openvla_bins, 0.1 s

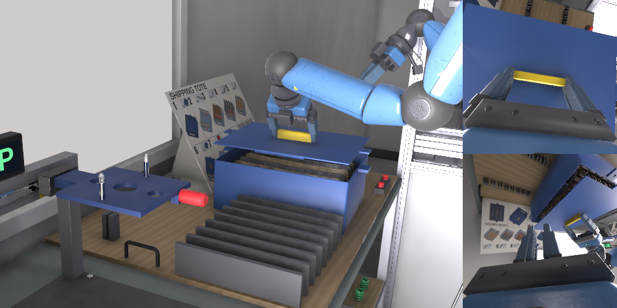R 363 -195 1481, -68 73 11, 18 30 -94, 16. L 159 -55 1345, 21 60 77, 92 15 -37, 90. Base. Camera 549, 3 -95 -30

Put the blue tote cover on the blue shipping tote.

128 128 128 128 128 128 43 128 130 129 127 129 128 216 128 128 128
